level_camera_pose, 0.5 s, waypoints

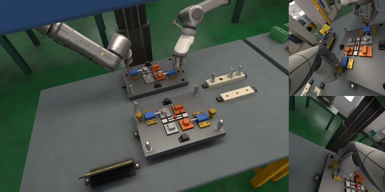R -161 562 702, -1 100 0, -4 0 100, 15, tips 16 34 134, 25 66 135, 6 63 134, -11 44 65. L 110 561 697, 2 100 1, 51 -2 86, 15, tips 16 -34 133, 25 -65 134, 5 -65 134, -11 -44 65. Base. Camera 643, -8 74 67, 99 11 0
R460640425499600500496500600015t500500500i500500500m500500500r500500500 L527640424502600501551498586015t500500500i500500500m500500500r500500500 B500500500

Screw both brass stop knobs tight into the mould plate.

R459641425500600500578500563000t501522493i499490497m500494498r500501496 L527640424500600501599500510000t502472489i498512496m501511495r500498496
